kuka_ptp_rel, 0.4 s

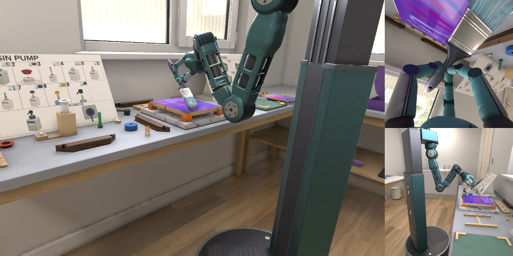R joints 41 7 142 -37 -98 -94, 363 -322 946, 62 -46 -64, 63 77 6, 7, tips 0 -23 151, 5 3 148, -5 3 149. Torso joints 590. Base. Camera 291 794 1086, 0 -95 -31, -100 -1 5

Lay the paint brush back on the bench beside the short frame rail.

PTP_REL {A1 -1.31, A2 1.77, A3 1.35, A4 0.02, A5 -2.64, A6 -3.29}
GRIP(23.7)
